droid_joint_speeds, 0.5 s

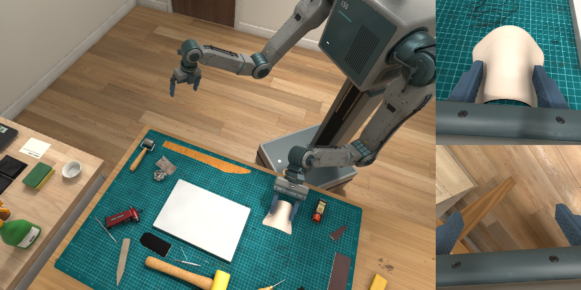R joints 38 2 84 1 -107 78, 709 -262 61, 26 -2 -97, -95 -20 -25, 110. L joints 4 6 115 -33 -78 -137, 563 394 31, 57 60 -57, 73 -68 0, 59. Torso joints 753. Camera 871 569 923, -20 -49 -85, -93 37 0

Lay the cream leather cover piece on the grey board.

[0.00, 0.00, 0.01, 0.00, 0.00, 0.00, 0.00, 0.06, 0.01, 0.09, 0.02, -0.13, -0.09, 0.49, 0.001]
